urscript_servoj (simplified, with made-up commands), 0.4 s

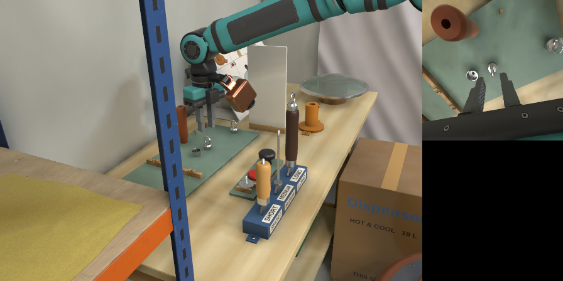R joints -15 14 97 0 68 -162, 752 190 85, 0 0 -100, -5 -100 0, 26. Camera -19 897 545, 66 -61 -44, -70 -71 -6
servoj([-0.2685, 0.2391, 1.6996, -0.0016, 1.1946, -2.8214])
rq_move(194)

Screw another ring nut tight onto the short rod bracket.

servoj([-0.2668, 0.2498, 1.7132, 0.0016, 1.1753, -2.8244])
